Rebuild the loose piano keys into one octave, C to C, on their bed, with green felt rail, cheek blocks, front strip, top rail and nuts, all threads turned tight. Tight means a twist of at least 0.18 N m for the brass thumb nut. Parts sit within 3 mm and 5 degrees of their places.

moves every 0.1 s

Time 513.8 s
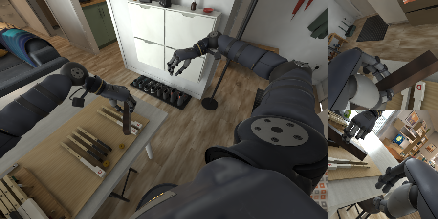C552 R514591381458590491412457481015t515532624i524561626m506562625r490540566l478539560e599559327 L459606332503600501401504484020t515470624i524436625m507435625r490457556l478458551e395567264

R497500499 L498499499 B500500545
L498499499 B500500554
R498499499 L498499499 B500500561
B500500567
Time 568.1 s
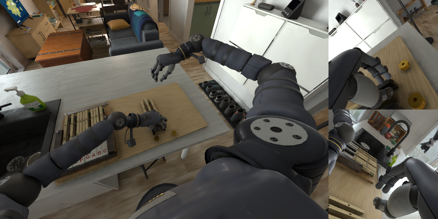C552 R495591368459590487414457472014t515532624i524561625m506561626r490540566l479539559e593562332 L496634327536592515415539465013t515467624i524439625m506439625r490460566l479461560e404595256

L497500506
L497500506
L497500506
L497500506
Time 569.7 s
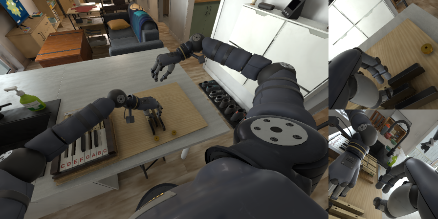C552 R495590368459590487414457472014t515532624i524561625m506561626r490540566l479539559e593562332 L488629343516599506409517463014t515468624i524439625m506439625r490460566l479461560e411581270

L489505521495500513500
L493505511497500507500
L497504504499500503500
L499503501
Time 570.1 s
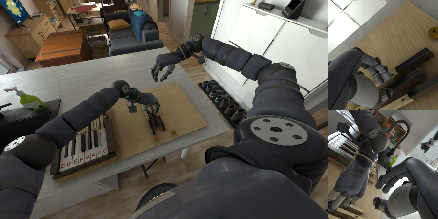C552 R495591368459590487414457472014t515532624i524561625m506561626r490540566l479539559e593562332 L485631349503600501407503463014t515468624i524439625m506439625r490460566l479461560e417577276

hold
hold
hold
L500504499500499500500t500499500
L500507498
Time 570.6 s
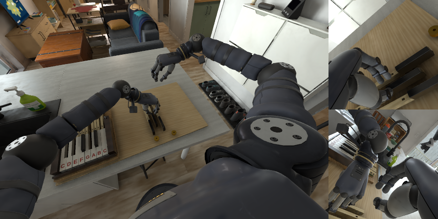C552 R495591368459590487414457472014t515532624i524561625m506561626r490540566l479539559e593562332 L485632349503600501407503462014t515468624i524439625m506439625r490460566l479461560e418577276

L500509498501499500500
L500508499
L499507500
L500504500
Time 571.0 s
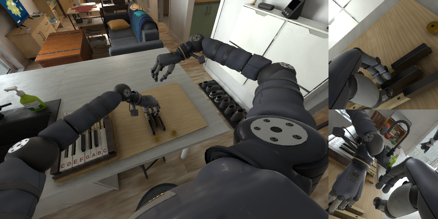C552 R495590368459590487414457472014t515532624i524561625m506561626r490540566l479539559e593562332 L485635349503600502408503461013t515467624i524439625m506439625r490460566l479461560e418579275

L500502500
hold
Lt500496500i500505500m500503500
Lt500495500m500504500
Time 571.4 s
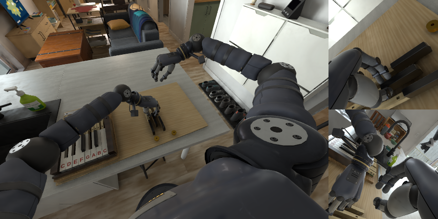C552 R495590368459590487414457472014t515532624i524561625m506561626r490540566l479539559e593562332 L485636349503600502408503461012t515467624i524440626m506440625r490460566l479461560e418579275

Lt500495500i499506500m500504500
Lt500498499i499502499m501500500
Lt501492497i499504498m500502499r500500499l500500499
Lt502486495i499506497m500504497r500500497l501500497
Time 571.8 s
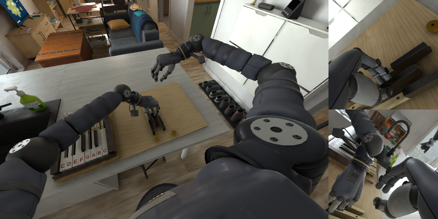C552 R495590368459590487414457472014t515532624i524561625m506561626r490540566l479539559e593562332 L485636349503600502408503461009t515466625i524442626m506441625r490460566l479461560e418579275

Lt502484495i498508497m499506497
Lr500500497l501500497
Lr500500497l501500497
Lt502486495
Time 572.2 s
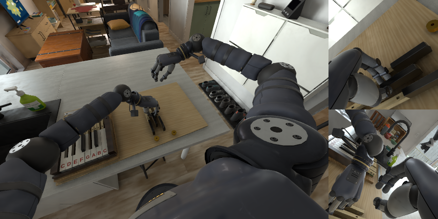C552 R495590368459590487414457472014t515532624i524561625m506561626r490540566l479539559e593562332 L485636349503600502408503461007t515464624i523442625m506442625r491460562l479461556e418579275

Lr500500497l500500498
hold
L500496500r499500497l500500498
L500491500
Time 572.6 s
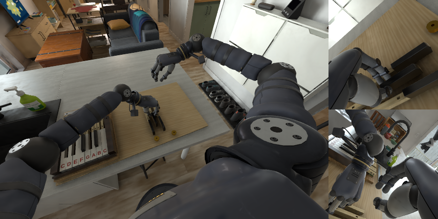C552 R495591368459590487414457472014t515532624i524561625m506561626r490540566l479539559e593562332 L485635349503600502408503462007t515464624i523442625m506442625r490460558l479461553e418579275

L500482499
L499475499t501486495r500499499l500499499
L493471497e488483500
L485471493e481483496
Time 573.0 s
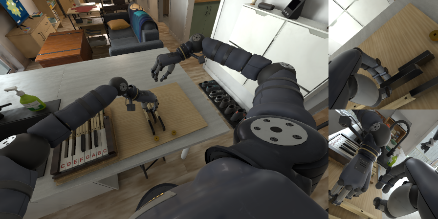C552 R495591368459590487414457472014t515532624i524561625m506561626r490540566l479539559e593562332 L483625348503600502408503462007t514464624i523442625m506441625r490459557l479460552e415574275

L472475487r500499499l500499499e472488488
L461480482e465492480
L451486477e460494473
L446489474501501500500t502487496r500498499l500499499e459497467
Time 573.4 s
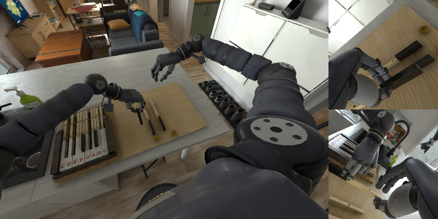C552 R495591368459590487414457472014t515532624i524561625m506561626r490540566l479539559e593562332 L465617340503600503408504461007t514464624i523442625m506441625r490458556l478459551e400570267

L444490473e461497464
L443491473e465496463
L443491474500500501500e468495461
L444491474e472495461
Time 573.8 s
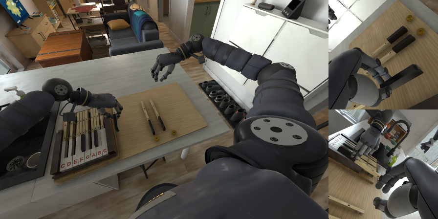C552 R495590368459590487414457472014t515532624i524561625m506561626r490540566l479539559e593562332 L441613329502600504408503462007t514464624i523442625m506442625r490457556l478458550e385568251

L444490473e476495462
L443490473501501500500e479495462
L443491474e482495462
L444491474500500501500e485494464
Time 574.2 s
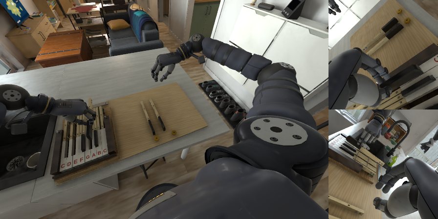C552 R495591368459590487414457472014t515532624i524561625m506561626r490540566l479539559e593562332 L417609318502600506407504462007t514464624i523443625m506442625r490457556l478458550e375566235

L445491474500500501500e488494467
L447492475e491495471
L454498479e494497477
L464506484500500501500e496499483
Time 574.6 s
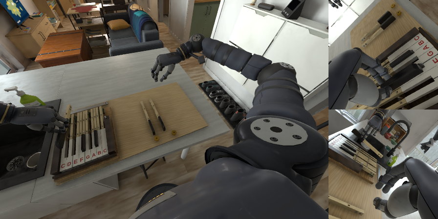C552 R495590368459590487414457472014t515532624i524561625m506561626r490540566l479539559e593562332 L396607308501600506407504463007t514464624i523443625m506441625r490457556l478458550e371564222

L477515490
L488522494
L496525498500500500500
L499523499i499507498m500507497
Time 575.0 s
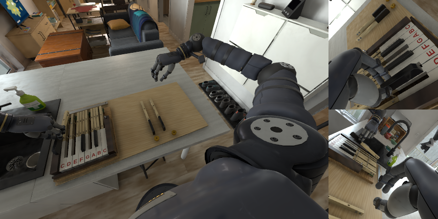C552 R495590368459590487414457472014t515532624i524561625m506561626r490540566l479539559e593562332 L391615306501600506407503463007t514464624i523443625m506441625r490457556l478458550e371567219

R500500500 L500517500
L500510500
L501505500
hold
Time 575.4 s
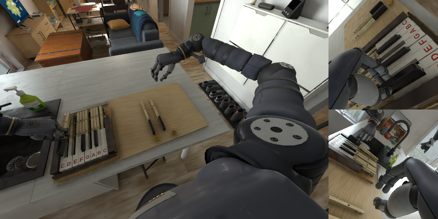C552 R495590368459590487414457472014t515532624i524561625m506561626r490540566l479539559e593562332 L391620306501600506407503463007t514465624i524443626m506442625r490457556l478458550e371569219

hold
hold
L500500499505498499500
L500500498509496499500
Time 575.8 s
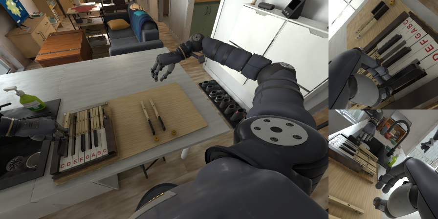C552 R495590368459590487414457472014t515532624i524561625m506561626r490540566l479539559e593562332 L391620306502599511408506461007t514465624i524443626m506442625r490457556l478458550e371569217

hold
hold
L500502500501500499500
L500505501
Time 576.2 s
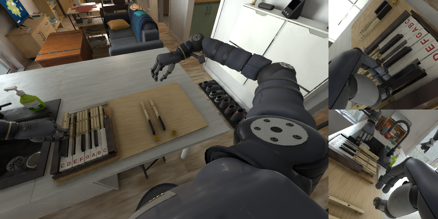C552 R495590368459590487414457472014t515532624i524561625m506561626r490540566l479539559e593562332 L391620306502599515409508460007t514465624i524443626m506442625r490457556l478458550e371570214

L500506500500500500500
L500505500
L500505499
L500504500
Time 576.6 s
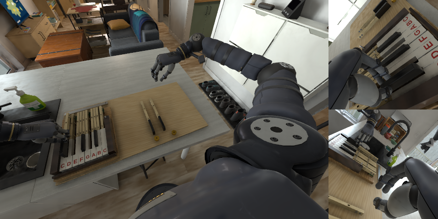C552 R495590368459590487414457472014t515532624i524561625m506561626r490540566l479539559e593562332 L391623306502599514409508460007t514465624i524443626m506442625r490457556l478458550e371571214

hold
hold
hold
hold
L500503499501500501500
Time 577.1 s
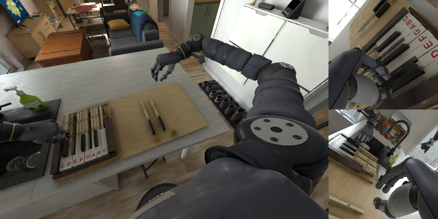C552 R495590368459590487414457472014t515532624i524561625m506561626r490540566l479539559e593562332 L391623306502599515409508460007t514465624i524443626m506442625r490457556l478458550e371572214

L500506499501501501500
L500507499501501501500
L501506500
L500505500
